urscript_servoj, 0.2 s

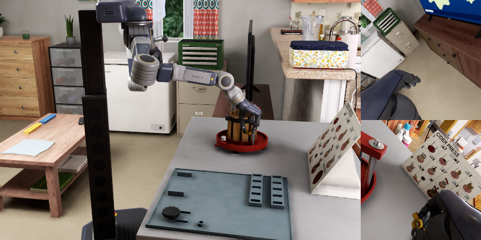R joints 86 73 -100 83 68 -42 9, 491 -475 170, 0 0 -100, 99 -10 0, 9, tips 15 29 124, 16 61 126, 7 44 66, -10 42 58, -21 40 53. L joints 45 9 17 134 0 -111 -1, 238 449 255, 0 -9 -100, -48 -87 8, 96, tips 15 12 123, 21 -106 124, 4 -106 125, -13 -107 122, -28 -104 102. Torso joints 698. Base. Camera -34 -1899 715, 16 93 -32, 98 -17 -1
servoj([1.4983, 1.2766, -1.7516, 1.4506, 1.1933, -0.7256, 0.1656]) # right
rq_move(232) # right
set_thumb([0.015, 0.029, 0.124]) # right
set_index([0.016, 0.061, 0.126]) # right
set_middle([0.007, 0.044, 0.066]) # right
set_ring([-0.010, 0.042, 0.058]) # right
set_little([-0.021, 0.040, 0.053]) # right
servoj([0.7897, 0.1544, 0.3022, 2.3451, 0.0046, -1.9311, -0.0118]) # left
rq_move(0) # left
set_thumb([0.015, 0.012, 0.123]) # left
set_index([0.021, -0.106, 0.124]) # left
set_middle([0.004, -0.106, 0.125]) # left
set_ring([-0.013, -0.107, 0.122]) # left
set_little([-0.028, -0.104, 0.102]) # left
set_torso([0.698])
set_base([0.000, 0.000, 0.0000])

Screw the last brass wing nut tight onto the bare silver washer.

servoj([1.4677, 1.2981, -1.7148, 1.4404, 1.3571, -0.7475, -0.0680]) # right
rq_move(255) # right
set_thumb([0.016, 0.035, 0.123]) # right
set_index([0.017, 0.055, 0.124]) # right
set_little([-0.021, 0.040, 0.054]) # right
set_base([0.000, 0.000, -0.0002])
